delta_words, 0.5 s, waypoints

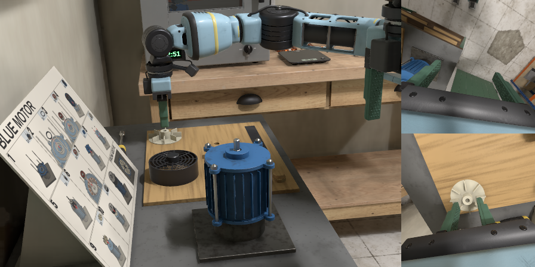R -120 417 1179, 0 100 1, 10 1 -100, 36. L 248 228 579, 0 100 0, 29 0 -96, 110. Base. Camera 479, -2 36 93, 100 6 0

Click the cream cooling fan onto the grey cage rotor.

R left 1 down 16 away 1 tipaway 0 L right 0 B500500500
